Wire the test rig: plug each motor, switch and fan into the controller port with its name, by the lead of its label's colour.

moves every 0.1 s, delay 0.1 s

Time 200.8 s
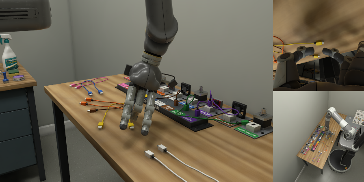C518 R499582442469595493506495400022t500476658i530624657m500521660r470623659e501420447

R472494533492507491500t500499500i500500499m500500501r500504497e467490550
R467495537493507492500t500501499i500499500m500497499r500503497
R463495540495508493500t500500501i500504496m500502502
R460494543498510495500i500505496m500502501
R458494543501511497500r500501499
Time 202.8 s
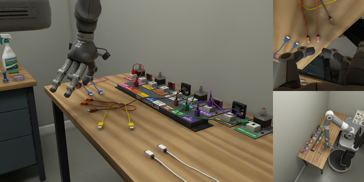C518 R451572490484599507459500409019t500477658i530625657m500520660r470624657e476407472

R502534501500492500500
R501533500500494500500
R499525499
R500516500e507517505
R501509500
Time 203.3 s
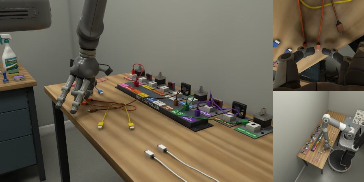C518 R451588490483598505470500405019t500477658i530625657m500520660r470624657e486424477

R500505500
hold
hold
hold
Rt500504501m500496500
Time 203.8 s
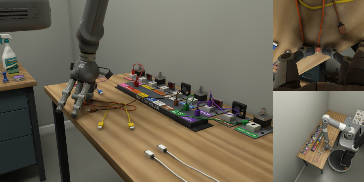C518 R452590490484598506470501405019t500478657i530625657m500520660r470624657e487426477

Rm500495500
Rt500505500m500495500
Rt500504500m500495500
Rt500504500m500495500
Rt500504500m500495500
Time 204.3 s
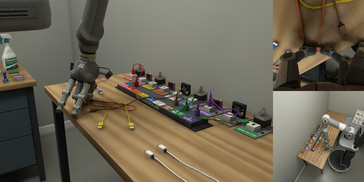C518 R452590490484598507470501405009t500482658i530625657m500515660r470624657e487426477

Rt500501499i500499500m500497498
Rt500502498i500497503m500495497r500496503
Ri500495505r500494505
Rt500504499i500494505m500494498r500494505
Rt500503499i500497502
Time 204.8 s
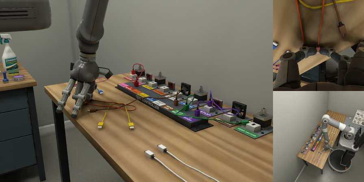C518 R452590490484598506470501405006t500483657i530622659m500513660r470621660e487426477

Ri500498502m500495498r500497503
Ri500496503
hold
R500500499500500501500i500498501
R500491497501498505500i500497502r500501499
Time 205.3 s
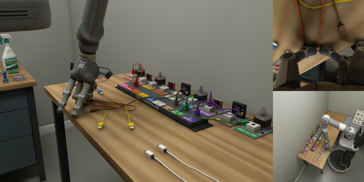C518 R452590490484598506470501405006t500483658i530619662m500512660r470617664e486426478

R500480492503495509500
R500469478503487513500
R500465465503479515500t500505498i500497502m500494497r500498501
R503469456502473514500i500497503m500493497r500497502
R507475451500468511500i500496503m500492496r500495503
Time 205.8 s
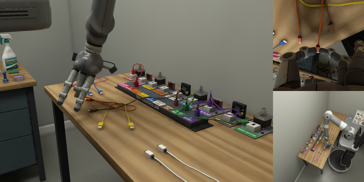C518 R451578481466594504488500401006t500483658i530615664m500512660r470617663e491417463

R512482450498466508500t500506497i500496503m500491495r500495503e493487495
R516489452497465506500t500507497i500499501m500490495r500495503
R520495453498464503500t500507496i500498501m500489494r500496503
R524499455499464501500
R528504458500464498500t500508496i500499500m500487493r500497502
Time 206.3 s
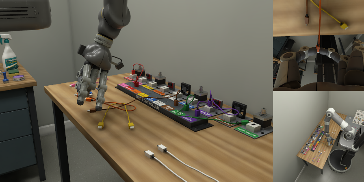C518 R460570452461589476555502417005t500483658i530611668m500512661r470609668e488410460

R532509460501464497500t500508495i500497502m500487492r500496502
R536515463504465495500t500509495i500495503m500486492r500496502
R539521466507466494500
R536526472510471495500t500510494i500495502m500484491r500497502
R530529480511477495500t500511494i500496502m500484490r500496502
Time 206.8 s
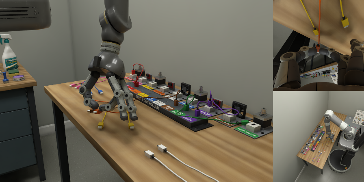C518 R478576433484593466592501461005t500483658i530606671m500512661r470605671e486414467

R521527487511485495500i500496502m500483490r500496502
R513523494510491496500t500512493i500496502m500482489r500496502
R506516498507496497500e506520507
R503510499504498499500i500494503m500481488r500497502e503513505
R501508501502499501500t500513492r500496502e505508498
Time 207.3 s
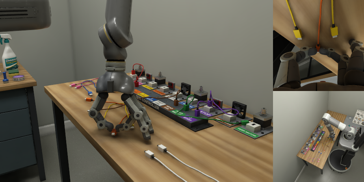C518 R488588427498598481599499486005t500484659i530603672m500512661r470600673e491427473

hold
hold
hold
Rt500510494i500496502m500485491r500499501
Rt500503498i500498501m500494497r500499500
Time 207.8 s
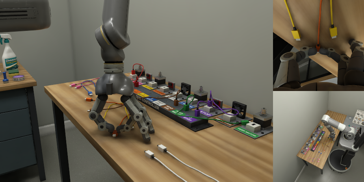C518 R489589427501599483599497486005t500484659i530603672m500512661r470596675e490430476

Rt500499500i500500501m500501500r500501500
Rt500498500i500500501m500502500r500501499
Rt500496500i500498501m500504500
Rt500495500m500505500
Rt500495500i500506496m500507500r500513493
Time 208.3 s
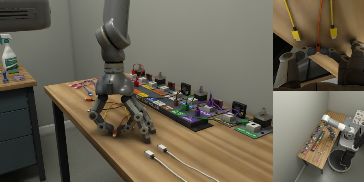C518 R489590427501599483599497487010t500481659i530606670m500514661r470596675e490430476

Ri500512493r500520489
Rt500499499i500511492r500517490
Ri500510492r500514490
Ri500509491r500510492
R499496500i500508493m500500499
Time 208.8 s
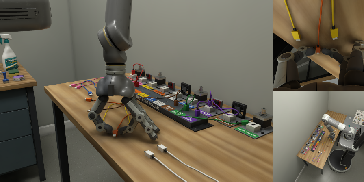C518 R489590427498598483599500487019t500478658i530619662m500520661r470619662e492430473

R500492500i500509491r500504496
R500484500i500505495r500502498
R498479502499503501500i500502498
R487480517495514501500i500503497
R476484533490526501500i500503497
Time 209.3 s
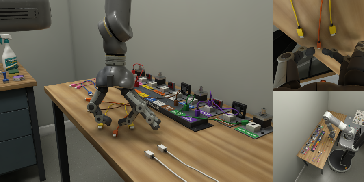C518 R488583428496598481598500482019t500478658i530623659m500520660r470624657e491421468

R469487544488532503500
R467488549489533504500
R469488550491533505500i500503497e497494498
R471490551492532505500e502499497
R475493549493530505500
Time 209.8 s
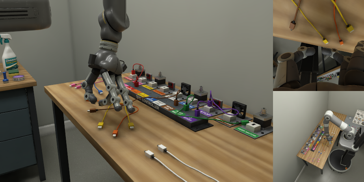C518 R470575452477593470571495430019t500478658i530623659m500520660r470624657e484413469

R479495542495527505500
R485498531497522504500
R490501521499517503500
R495502512500511502500
R498502505500506502500
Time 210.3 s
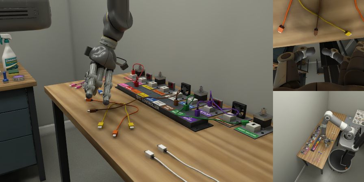C518 R461574470460588476537492408019t500478658i530623659m500520660r470624657e485415469

R500502502500503501500
hold
R500500500
hold
hold
R505508501497502506500
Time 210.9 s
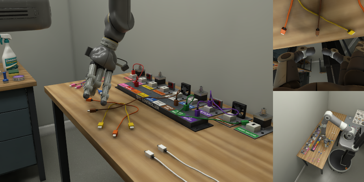C518 R461574471458588478534492406019t500478658i530623659m500520660r470624657e487416469

R510516503494504512500
R513520504493505515500
R512521504493505514500
R508522502494504511500
R504522501497503507500
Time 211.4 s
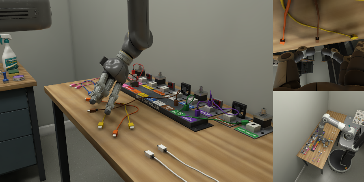C518 R465583473439574472529488405019t500478658i530623659m500520660r470624657e497433469

R502518501499502503500e509524498
R501513500e505515499
R500509500e502508500
R500506500
hold
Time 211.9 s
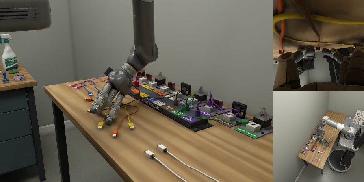C518 R466590473434570472527487405019t500478657i530623659m500520660r470624657e501446469

Rt500503501i500502498m500496500
Rt500504501m500495500
hold
R500502499t500503501m500495500
Rt500503501m500495500
Rt500503501m500495500
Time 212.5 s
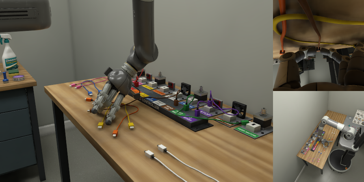C518 R466591473435571472527487405010t500482657i530623659m500515660r470624657e501446469

Rt500500499m500497498
Rt500501499i500499500m500496497r500496503
R500501499t500503499i500498501m500494497r500495505
R500498499t500503499i500498502m500495498r500495504
R500493500r500494505
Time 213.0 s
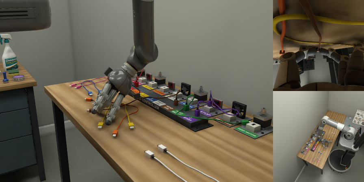C518 R466590473435571472527487405006t500483657i530620661m500512659r470622660e501446470

R499486500t500504498i500499501m500494498r500497502
R499481500i500499501m500494497r500501499
R500479500t500505498i500496503m500493497r500503498
R500480500t500506497i500494505m500492496r500500499
R500488500i500493505r500498501
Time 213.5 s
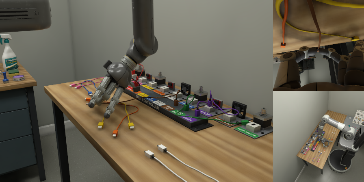C518 R466583473435571472527487405006t500483658i530618663m500512660r470613667e499439468

R500496500i500493505m500491496r500496503
Ri500494504
Rt500506497i500494504r500501499
R501500499
R509497496502499496500i500496502
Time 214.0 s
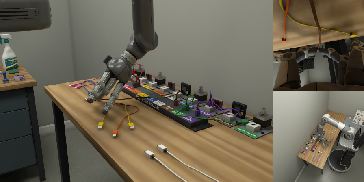C518 R466580473435571472527487405006t500483658i530608670m500512660r470608670e499436468

R520494491504499491500r500496502
R533491485506499487500i500497501r500495503e496470483
R544489481507499484500i500496502r500495503e496467477
R550488479507499483500i500495503r500495503e495467476
R552488479507499482500i500495503e494470476
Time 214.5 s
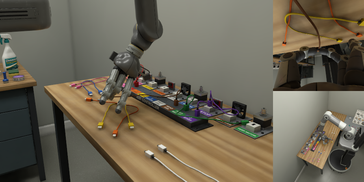C518 R480576467449583478527491404006t500483658i530602673m500512661r470604673e497424461

R554489479507498482500t500507496m500490494r500498501
R554489479507498482500i500499500
R554489481507498482500t500508495m500489493
R554489481507499481500t500509495i500499500m500487492r500499500
R554490483507499481500t500510494i500498501m500485491
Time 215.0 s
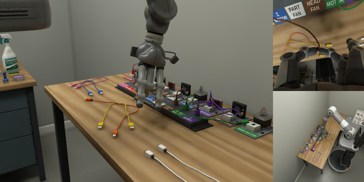C518 R511571457480598490528496404006t500483658i530598675m500512660r470600674e495410448

R555490484507498481500t500511493i500497501m500483490r500498500
R556490485507497480500t500512492m500482488r500497501
R555491486507497479500r500496502
R556493489507497478500
R557494492507496477500m500482489
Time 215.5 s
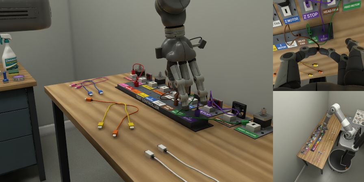C518 R542565449516599504531499405005t500483658i530594676m500512660r470597675e495406435

R557497495507494475500e514514483
R555502499507493475500e519523486
R549510506507493477500e523533489
R541518510507494479500t500513493m500480488e525540492
R528521510505495484500
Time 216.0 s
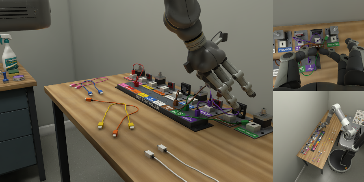C518 R573565448554582521540496409005t500483658i530594676m500512660r470595677e503415426

R516520509503497490500
R508515506502499495500
R503511504
R501506502501500499500t500512493m500482489r500499500
R500502501t500509495i500499501m500487493
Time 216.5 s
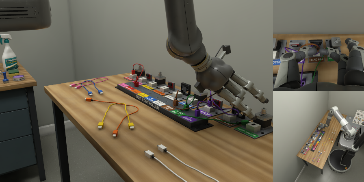C518 R583573452565571528544495411005t500483659i530594676m500512661r470595677e511429425

Rt500507496i500499500m500490494
hold
hold
R497505500501499500500i500501500r500501500
R495510499501498501500
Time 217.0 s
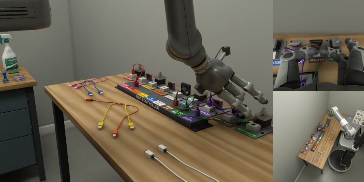C518 R583574452565570529545495411005t500483659i530593677m500512661r470594677e511430425

R497510498501499501500
R499508499
R499506500
R499504500
R498501497
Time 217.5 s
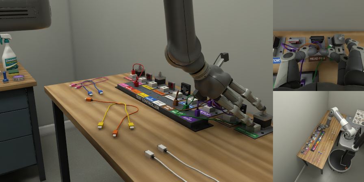C518 R581578452564570530546496411005t500483659i530594677m500512661r470595677e513434422

R496500494
R496500494
R496500495
R497500497
hold
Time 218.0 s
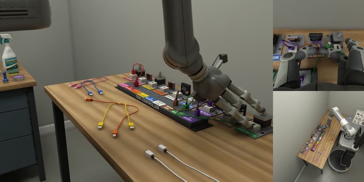C518 R579579449564570530546496411005t500483659i530594677m500512661r470595677e513434420

R500499500
R502498502
R505498506
R507498508
R505499506
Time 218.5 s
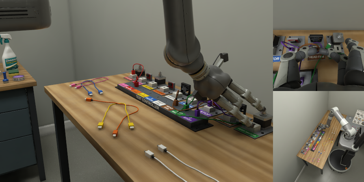C518 R581578451564570530546497411005t500483659i530594677m500512661r470595677e513434421

R502499503
hold
hold
R500500500
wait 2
R499501500498500498500
R498501499495501497500
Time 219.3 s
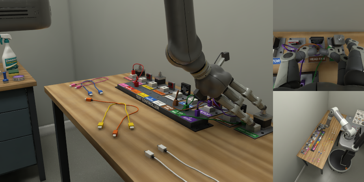C518 R582578452565570530546496411005t500483659i530594677m500512661r470595677e513434422

R498502500t500508496m500489494
R499502501
R500502499t500507496
Re500502505
R500501501
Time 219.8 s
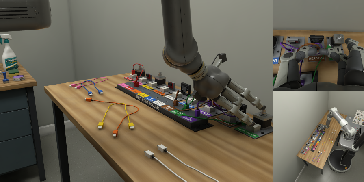C518 R581579451567570527545491411005t500483659i530594677m500512661r470595677e513434426

R499501502
R500501499
hold
R500502499
R500502500t500508495m500487493
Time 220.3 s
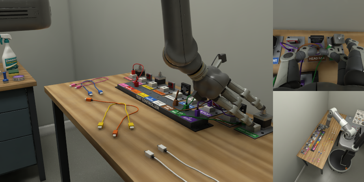C518 R581579452567570527545491411005t500483659i530594677m500512661r470595677e513435428

R500502500t500509495m500486492
R501503500t500511494m500484490
Rt500512493m500482489
Rm500480488
Rt500513492m500479487
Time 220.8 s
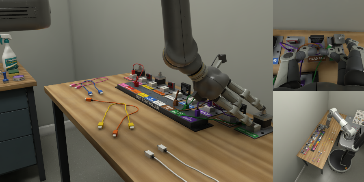C518 R581579452567570527545491411005t500483659i530594677m500512661r470595677e513435428

hold
Rt500516490i500502499m500476484r500501499
R500502499501499500500t500524484i500503498m500465472r500503498
R500503499501498500500t500527480i500502499m500461466r500502499
R501505500501499501500t500527479m500460465r500501500
R503508501t500528479i500499501m500460464r500499501
R502510500r500498501
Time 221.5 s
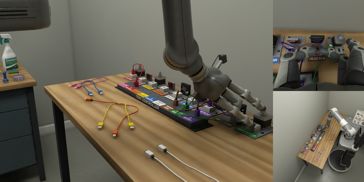C518 R581580452566569529546493412005t500484659i530597675m500512661r470597676e513436426

R502511500500500500500
hold
R501510499
hold
hold
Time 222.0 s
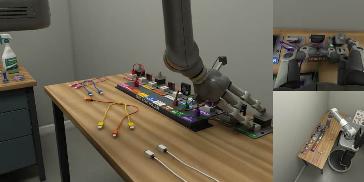C518 R581581452566569529546493412005t500484659i530595676m500512661r470595676e514437425

R502509500
R502511500
hold
R503511500
R502509500
R501506499
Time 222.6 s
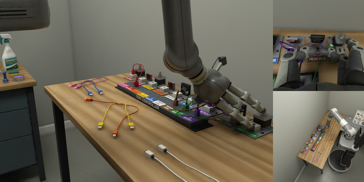C518 R581581452566569529546493412005t500484659i530595676m500512661r470595676e514438425

R501505499
hold
hold
R499505498502500497500
R499506497504500494500
R500509498503500495500
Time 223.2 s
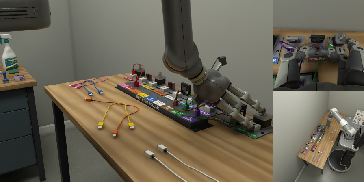C518 R581581452567567530546494412005t500484659i530595676m500512661r470595676e514438424

R502512500
R503513500
R503512500499500501500
R501509499
R500506499
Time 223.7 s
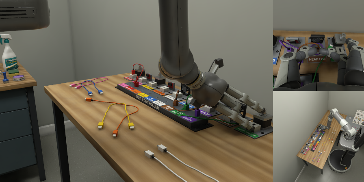C518 R581581452571563532546494411005t500484659i530595676m500512661r470595676e515441421

R500505499
R500505499
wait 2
R500502500t500525481i500502499m500463468r500502499
R500500500t500514490i500514492m500478484r500512493
R499500500t500499498i500523486m500499496r500520488
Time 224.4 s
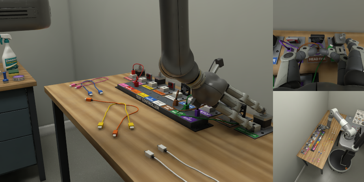C518 R581581452570563532546494411005t500484659i530596676m500512661r470595676e515440421

R498499500t500494499i500518489m500508499r500521487
R495496499t500493499i500515489m500510499r500519487
R492492497i500510492
R488489495t500497500m500503500
R482485493499499501500
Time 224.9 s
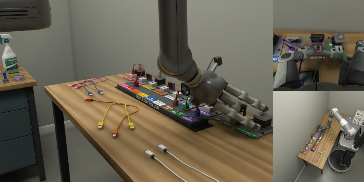C518 R579579451570564532546494411019t500478658i530621660m500520660r470623659e514438421

R474477493494492507500m500499500e485461504
R465471493488484514500
R458471494482480517500
R452475493479478518500t500501500
R448482494477478518500
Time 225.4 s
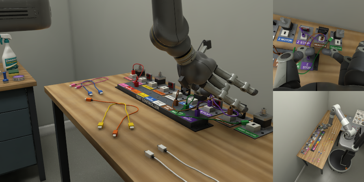C518 R563567447553579532564488424020t500477658i530625657m500520660r470624657e504416423

R446487494475478517500
R444492494474478516500
R443498494473479515500
R442505495473480513500e487494540
R444510496473481511500e492503544
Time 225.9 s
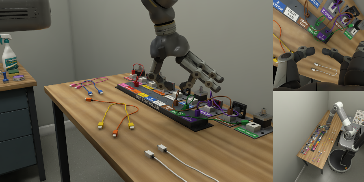C518 R532561442519598505591484463019t500478658i530625657m500520660r470624657e490399431

R449513496474482509500e495512548
R454517495475483508500e497521554
R461520495478486506500e496527557
R471520497483489504500e494529552
R482516498488492502500
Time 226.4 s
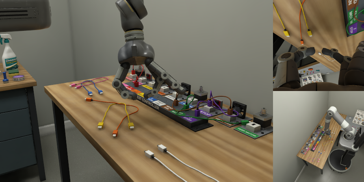C518 R504570438510592462600490502019t500478658i530625657m500520660r470624657e485409464

R491511499492495501500
R496507499496497500500
R499503500
hold
hold
